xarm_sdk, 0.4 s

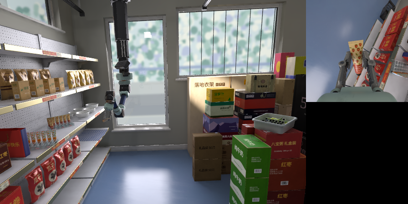R 556 -244 1113, 53 -23 -82, 23 -89 39, 31. Base. Camera 2077 -245 1517, -95 26 -19, 28 96 -4
arm.set_servo_cartesian([555.7, -243.7, 1113.3, 154.3, -24.6, 26.0])
arm.set_gripper_position(277)
base.move(0.0, 0.0, 0.0)

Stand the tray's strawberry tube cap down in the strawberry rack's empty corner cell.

arm.set_servo_cartesian([555.7, -242.9, 1113.2, 154.1, -24.5, 25.9])
arm.set_gripper_position(15)
base.move(-59.1, -25.4, -9.3)
